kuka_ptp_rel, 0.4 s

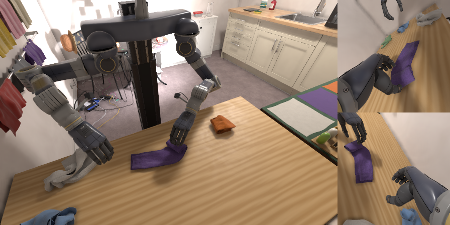R joints 89 86 -84 107 100 -62 -20, 428 -323 958, 0 0 -100, 81 58 0, 50, tips 15 14 124, 21 79 125, 4 80 125, -13 80 122, -28 82 109. L joints 56 35 -91 113 48 -55 -12, 413 -5 848, 15 -24 -96, -49 82 -29, 61, tips 15 -9 124, 21 -85 125, 4 -85 125, -13 -85 122, -28 -87 110. Torso joints 529. Base. Camera 839 -225 1449, -68 29 -67, 41 91 -3

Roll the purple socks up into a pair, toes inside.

R: PTP_REL {A1 -0.09, A2 0.01, A3 -0.03, A4 -0.07, A5 -0.03, A6 0.01, A7 0.03}
R: GRIP(50.5)
L: PTP_REL {A1 9.56, A2 -3.61, A3 -8.78, A4 -1.40, A5 -0.29, A6 7.11, A7 -5.53}
L: GRIP(61.4)
